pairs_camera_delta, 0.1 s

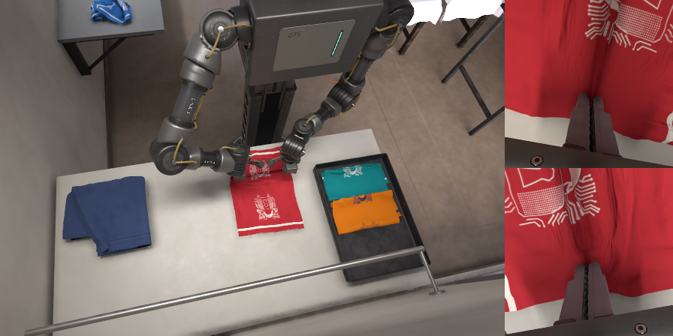R -63 32 1377, -7 40 91, 18 91 -38, 2. L 139 5 1404, -6 40 92, -17 -91 38, 2. Base. Camera 2089, 7 -40 -91

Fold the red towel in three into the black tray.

R: position x=+0 y=+1 z=+1 rotation rx=+0.0 ry=-0.1 rz=+0.0 grip=-2 | L: position x=+0 y=+0 z=+1 rotation rx=+0.0 ry=-0.2 rz=+0.1 grip=-2 | base forward=+0 left=+0 turn_left=+0.0
